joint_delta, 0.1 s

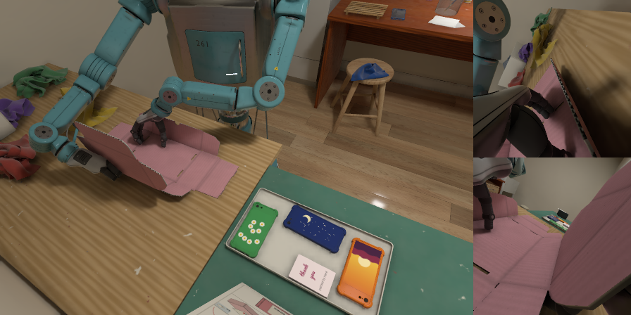R joints 57 27 -28 45 89 -85 -73, 563 -233 8, -16 27 -95, 32 92 21, 0, tips 19 41 101, 20 54 102, 6 43 70. L joints 57 -3 -76 88 39 -60 -17, 405 -181 17, 30 -3 -95, 5 100 -1, 70, tips 13 -4 124, 19 -90 125, 4 -88 125. Torso joints 271. Base. Camera 979 289 664, -63 -19 -75, -22 97 -6

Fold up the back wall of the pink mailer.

R400568516715533556581511t499486506i498511506m500500504 L493504494484505512487499t503499501i502501501m500500500 T498 B500500500
